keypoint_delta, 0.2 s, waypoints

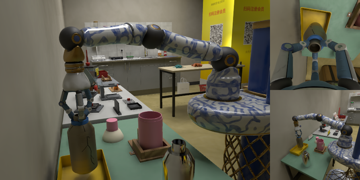R -198 223 633, -1 100 1, 100 1 -10, 34, tips 0 -25 145, 21 12 145, -22 12 145. Base. Camera 475, -1 22 98, 100 4 0

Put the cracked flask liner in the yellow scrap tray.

R500527499515501499485500502t500512495i484491492m517492492 B500500500
